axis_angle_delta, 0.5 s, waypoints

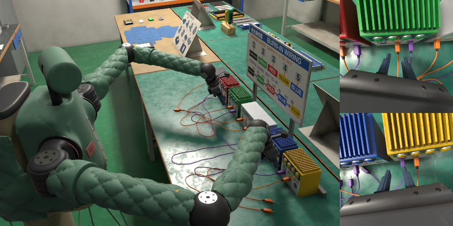R 897 2 86, 41 12 -90, 29 -96 0, 31. L 762 547 82, 42 -3 -91, -7 -100 0, 31. Camera 517 -1076 1024, -3 85 -52, 100 -1 -7

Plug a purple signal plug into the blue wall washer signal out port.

right position: -2.6 7.7 -0.5; rotation: 0.02 0.03 1.00 13.7
left position: -4.6 1.1 0.8; rotation: 0.00 0.00 -1.00 34.3
